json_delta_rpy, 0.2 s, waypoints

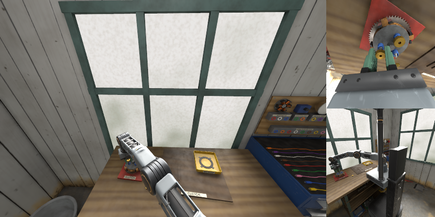R 534 432 107, 0 0 -100, 52 -85 0, 23. Base. Camera 31 170 771, 89 3 -46, 4 -100 0

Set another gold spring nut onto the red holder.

{"arm": {"position": {"x": 0.1, "y": -0.4, "z": -9.5}, "grip": 0.00}}
